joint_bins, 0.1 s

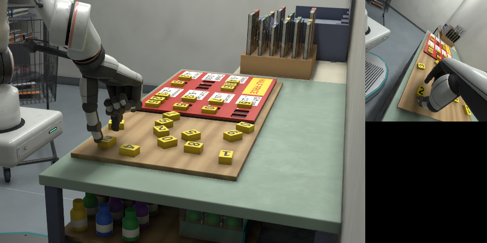R joints 39 22 92 0 107 -161, 499 -208 915, 1 3 -100, 18 98 4, 28, tips 21 32 177, 21 101 178, 9 61 105, -14 57 94, -30 56 85. Torso joints 396. Base. Camera 950 -1244 1319, -24 91 -33, 96 26 2

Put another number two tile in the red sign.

128 129 129 129 126 128 46 128 130 128 128 127 128 128 128 128 128 128 128 128 128 128 128 128 128 128
